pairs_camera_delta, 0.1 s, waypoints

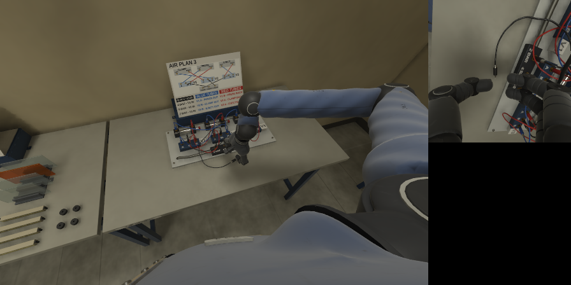R 104 56 889, -6 39 92, -52 -80 31, 24, tips 0 -24 159, 15 22 160, -15 23 160. Base. Head -16 53. Camera 830, 0 -59 -80

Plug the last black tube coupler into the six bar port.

position x=-2 y=+7 z=+7 rotation rx=-1.1 ry=+2.2 rz=-2.9 grip=+1 thumb thumb_x=+0 thumb_y=-1 thumb_z=+0 index index_x=+0 index_y=+1 index_z=+0 middle middle_x=+0 middle_y=+1 middle_z=+0 | base forward=+0 left=+0 turn_left=+0.0 | head pan=+0.9 tilt=+0.0
